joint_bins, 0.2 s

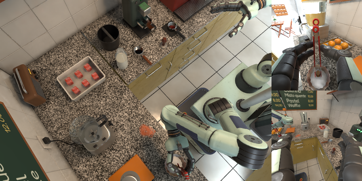R joints -6 -16 0 130 48 66 -30, 405 -42 388, 30 93 -23, 95 -32 -6, 152, tips 0 -92 177, 15 90 178, -15 90 178. L joints -16 -24 -55 138 -150 154 174, -21 615 221, -86 42 -30, 44 90 0, 16, tips 0 20 176, 15 -17 177, -15 -20 177. Torso joints 463. Camera 177 732 1206, 26 -20 -95, -64 -77 -1

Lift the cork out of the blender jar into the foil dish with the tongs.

128 128 128 128 128 128 128 255 128 128 128 128 128 128 128 128 128 119 125 119 129 122 133 127 3 128 128 128 128 128 128 128 128 128 128
